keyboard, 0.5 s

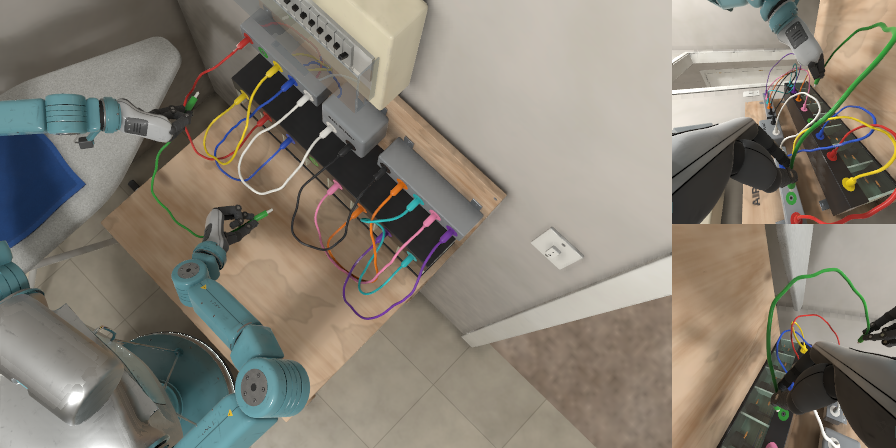R -179 1347 335, 72 62 33, -45 5 89, 0, tips 14 40 125, 16 57 126, 7 44 67. L -298 1201 519, 46 63 63, -84 9 53, 0, tips 15 -39 125, 16 -56 127, 7 -44 69. Base. Camera 1486, 0 97 24, 100 0 0

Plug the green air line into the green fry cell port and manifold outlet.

R> d56 f6 w64 k1 q13 middle 0 0 1 L> d68 f13 w69 e13 l1
